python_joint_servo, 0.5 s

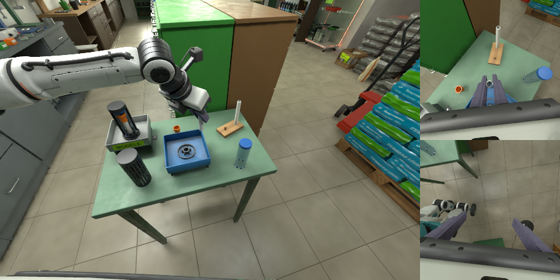R joints 45 116 -23 123 -60 100 -160, 251 -435 1111, 0 0 -100, 0 -100 0, 128. L joints 95 32 -90 102 74 -68 43, 556 45 1011, 44 -27 -86, -52 -85 0, 15. Torso joints 378. Base. Camera 149 3 1345, 67 3 -74, 4 -100 0
right.servo_j([0.792, 2.033, -0.399, 2.148, -1.051, 1.745, -2.785])
right.gripper.move(0.128)
left.servo_j([1.652, 0.561, -1.575, 1.784, 1.293, -1.182, 0.745])
left.gripper.move(0.015)
torso.move(0.378)
base.move(0.000, 0.000, 0.000)

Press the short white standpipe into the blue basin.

right.servo_j([0.789, 2.032, -0.395, 2.146, -1.052, 1.748, -2.785])
left.servo_j([1.622, 0.785, -1.622, 2.058, 1.227, -1.155, 0.810])
left.gripper.move(0.000)
torso.move(0.377)
